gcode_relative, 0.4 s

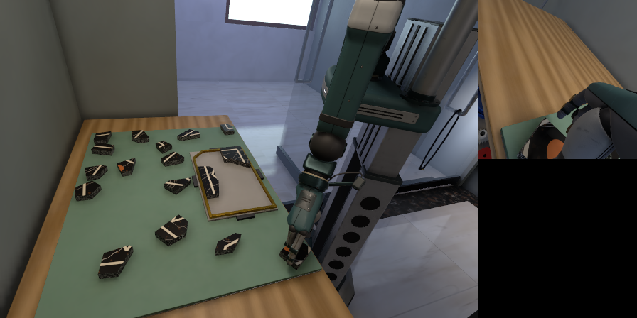R 161 476 50, -11 5 -99, 40 92 0, 53, tips 15 0 124, 15 93 125, 6 44 74. Base. Camera 261 866 515, 13 -82 -56, -97 -23 11

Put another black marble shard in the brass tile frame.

G91 G1 X0.0 Y0.1 Z-6.1 A0.0 B0.0 C0.0 S52.4
